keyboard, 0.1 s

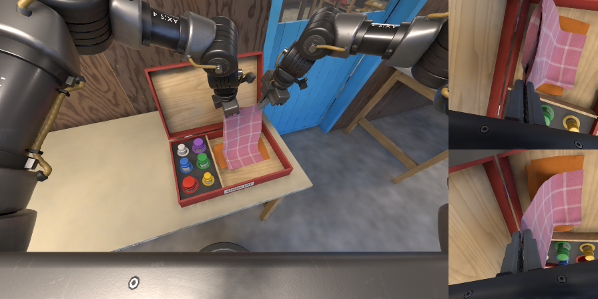R 141 419 515, -29 93 23, 29 31 -90, 4. L 18 419 475, 10 93 36, 29 32 -90, 3. Base. Head 0 54. Camera 681, 0 81 59, 100 0 0

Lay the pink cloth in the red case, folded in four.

R> a2 f13 w8 k1 l1 z2 L> a2 f13 w8 k1 x1
